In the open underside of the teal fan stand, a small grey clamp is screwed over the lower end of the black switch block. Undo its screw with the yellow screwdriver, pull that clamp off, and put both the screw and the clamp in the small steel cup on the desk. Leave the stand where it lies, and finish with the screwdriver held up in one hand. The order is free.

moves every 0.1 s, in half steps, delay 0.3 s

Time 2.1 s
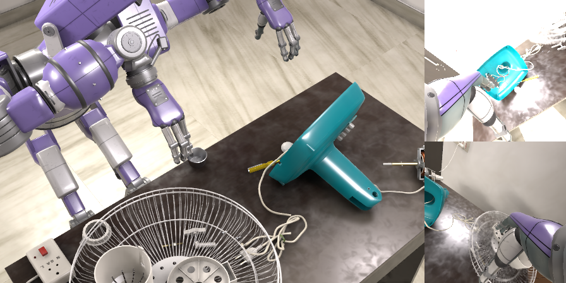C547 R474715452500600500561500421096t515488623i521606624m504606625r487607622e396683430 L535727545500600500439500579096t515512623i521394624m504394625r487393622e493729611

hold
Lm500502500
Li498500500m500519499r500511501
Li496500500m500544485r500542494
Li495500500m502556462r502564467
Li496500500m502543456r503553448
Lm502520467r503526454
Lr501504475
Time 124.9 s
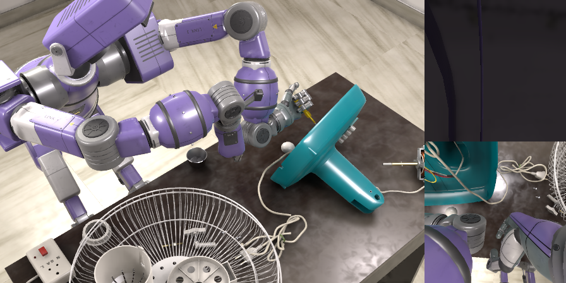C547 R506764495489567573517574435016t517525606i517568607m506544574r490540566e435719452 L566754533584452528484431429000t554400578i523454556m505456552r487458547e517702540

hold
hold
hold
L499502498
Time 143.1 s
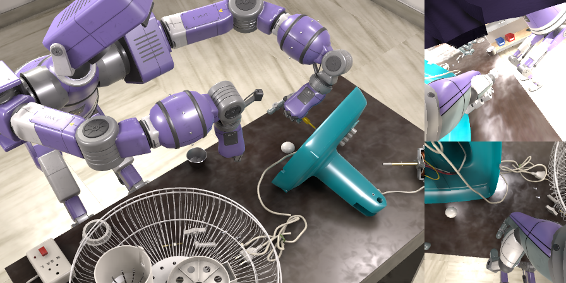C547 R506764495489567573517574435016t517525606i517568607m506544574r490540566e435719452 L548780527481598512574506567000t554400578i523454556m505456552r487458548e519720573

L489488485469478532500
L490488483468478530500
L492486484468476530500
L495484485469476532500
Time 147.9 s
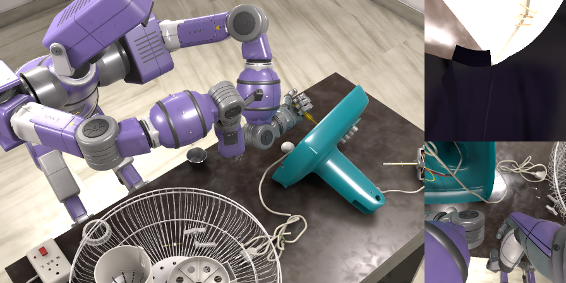C547 R506764495489567573517574435016t517525606i517568607m506544574r490540566e435719452 L565759536578450538481424438000t554400578i523454556m505456552r487458547e518706541

L496500495506502493500
L498500496506500493500
hold
L500500500500500500500
hold
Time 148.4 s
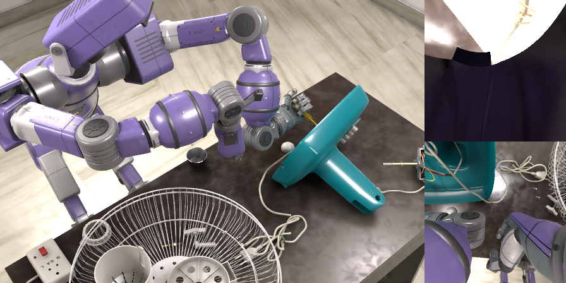C547 R506764495489567573517574435016t517525606i517568607m506544574r490540566e435719452 L564758535577446535477426436000t554400578i523454556m505456552r487458547e519707539

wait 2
L502500499
L504500498499498503500
L502502499495498504500
L500504500494498505500
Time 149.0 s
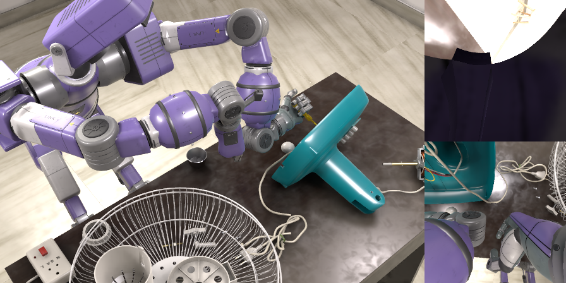C547 R506764496489567573517574435016t517525606i517568607m506544574r490540566e435719452 L564758535576446535477426436000t554400578i523454556m505456552r487458547e519707539

L500504500492496506500
L501504502492496506500
L501504502492496506500
L500504500494496507500
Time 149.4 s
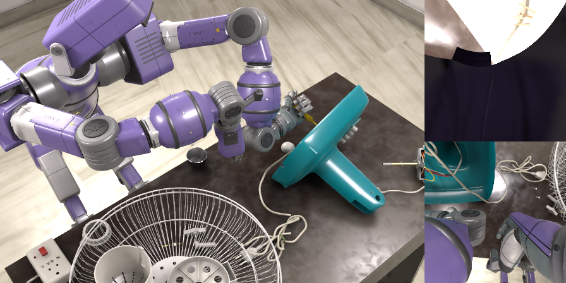C547 R506764495489567573517574435016t517525606i517568607m506544574r490540566e435719452 L565759535578451539481423439000t554400578i523454556m505456552r487458547e519707540

L500504500495498504500
L502502499497498503500
hold
L500500500
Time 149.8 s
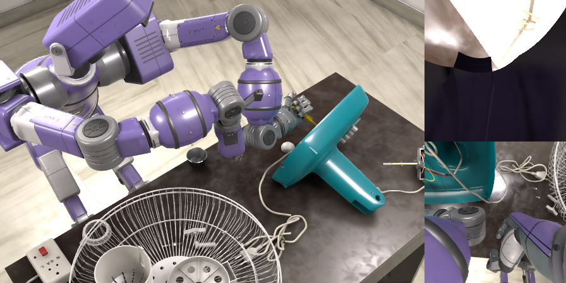C547 R506764495489567573517574435016t517525606i517568607m506544574r490540566e435719452 L565760535579456543486419442000t554400578i523454556m505456552r487458547e519706542

hold
hold
L498506501491496504500
L495512503482490508500
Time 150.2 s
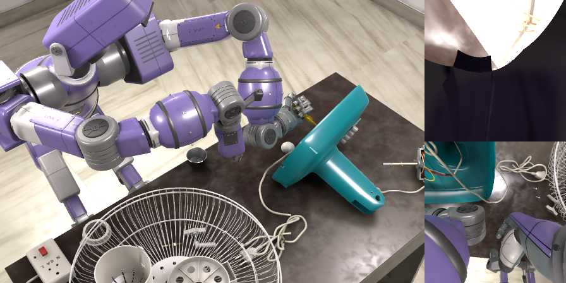C547 R506764495489567573517574435016t517525606i517568607m506544574r490540566e435719452 L565760535579457544487419443000t554400578i523454556m505456552r487458547e519706542

L490518502475482512500
L485522500468474517500
L483522497466472522500
L482518495467472524500e497488512
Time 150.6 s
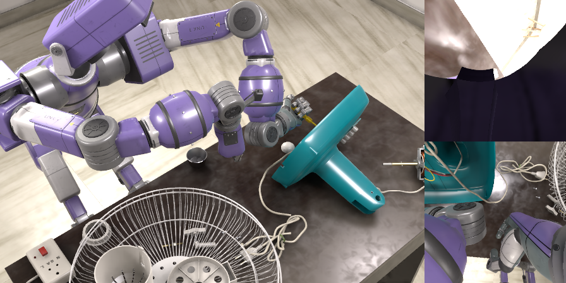C547 R506764496489567573517574435016t517525606i517568607m506544574r490540566e435719452 L563764536576469557498411454000t554400578i523454556m505456552r487458547e519706545

L485514496470474525500
L487512495471478527500
L489512496470482530500
L491510495469482528500
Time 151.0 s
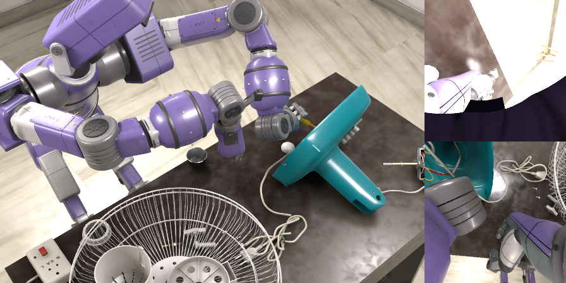C547 R506764495489567573517574435016t517525606i517568607m506544574r490540566e435719452 L560768536568494573518405475000t554400578i523454556m505456552r487458547e519705548

L491508495469482528500
L491508495470482530500
L490506493468482530500
L490506493469482528500
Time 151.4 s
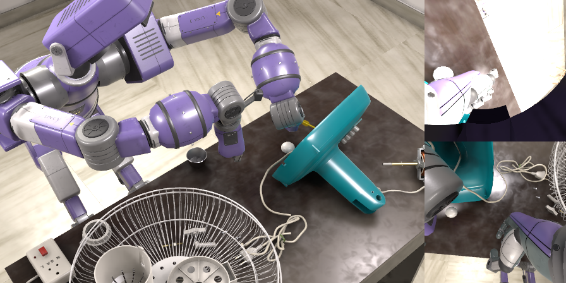C547 R506764495489567573517574435016t517525606i517568607m506544574r490540566e435719452 L557771535555524580540408500000t554400578i523454556m505456552r487458547e519706555

L490504493469484528500
L492504493469484528500
L491504491467484529500
L491504491467482529500
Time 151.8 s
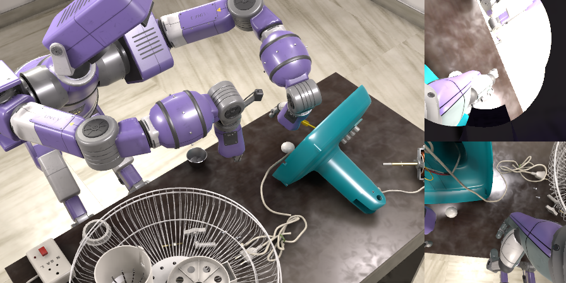C547 R506764495489567573517574435016t517525606i517568607m506544574r490540566e435719452 L554774534537553577557422526000t554400578i523454556m505456552r487458547e519708561

L491502491469482528500
L491500491468484526500
L490498489468484526500
L492498488469484528500
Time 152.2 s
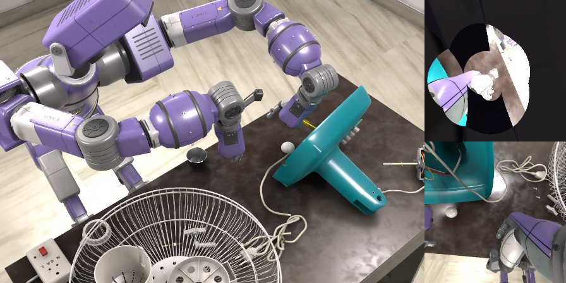C547 R506764495489567573517574435016t517525606i517568607m506544574r490540566e435719452 L551776531512577563567447552000t554400578i523454556m505456552r487458547e519712566

L493498490469484528500
L493498490468484526500
L494496492473486522500
L496496495481490516500
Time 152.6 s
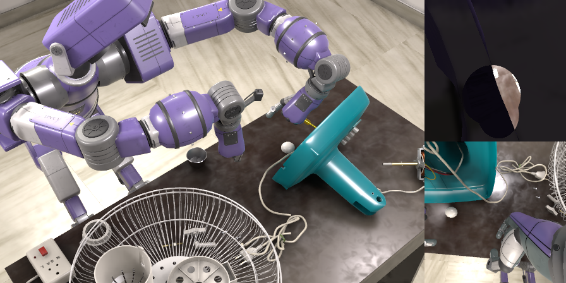C547 R506764495489567573517574435016t517525606i517568607m506544574r490540566e435719452 L548776528488590543568475569000t554400578i523454556m505456552r487458547e519715568

hold
L499498498496498502500
hold
hold
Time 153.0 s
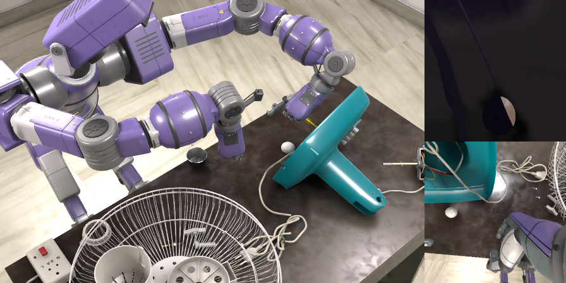C547 R506764495489567573517574435016t517525606i517568607m506544574r490540566e435719452 L547775527478592532565490575000t554400578i523454556m505456552r487458547e519718570

L500502500490496502500
L499506498478494506500
L498510496467492509500
L497510497459492510500
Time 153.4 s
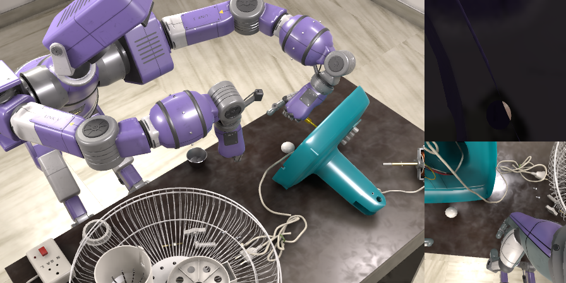C547 R506764495489567573517574435016t517525606i517568607m506544574r490540566e435719453 L547776526476592530565493576000t554400578i523454556m505456552r487458547e519718570

L496508495454490515500
L497506495455490517500
L497502493456490520500
L496498491460488523500
